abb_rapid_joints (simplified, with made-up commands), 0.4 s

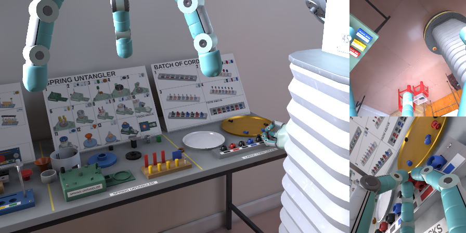R joints -45 -9 27 100 -85 -51 -37, 44 -526 46, 27 -95 -16, -4 16 -99, 8, tips 0 -8 146, 12 7 147, -12 7 147. L joints 122 37 -109 79 -105 118 -91, 538 262 496, 0 0 -100, 0 -100 0, 142, tips 0 82 147, 71 -41 147, -71 -41 147. Torso joints 470. Base. Camera 536 581 553, -12 -93 -34, -99 15 -5
T_ROB_R: MoveAbsJ [-44.9,-8.9,27.2,100.1,-84.8,-50.8,-37.3], v10, fine, tool0;
T_ROB_R: g_MoveTo 7.7;
T_ROB_R: Set_thumb [0.0,-7.6,146.1];
T_ROB_R: Set_index [12.2,6.8,146.9];
T_ROB_R: Set_middle [-12.2,6.6,146.5];
T_ROB_L: MoveAbsJ [122.5,37.1,-109.3,79.5,-105.2,118.3,-90.6], v10, fine, tool0;
T_ROB_L: g_MoveTo 142.1;
T_ROB_L: Set_thumb [0.0,82.0,146.6];
T_ROB_L: Set_index [71.1,-41.1,146.5];
T_ROB_L: Set_middle [-71.1,-41.0,146.5];
Set_torso [469.9];
Set_base [0.0,0.0,0.0];

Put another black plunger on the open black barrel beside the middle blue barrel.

T_ROB_R: g_MoveTo 18.8;
T_ROB_R: Set_thumb [0.0,-16.7,146.3];
T_ROB_R: Set_index [15.0,9.0,146.7];
T_ROB_R: Set_middle [-15.3,8.7,146.4];
Set_base [-0.1,0.0,0.0];
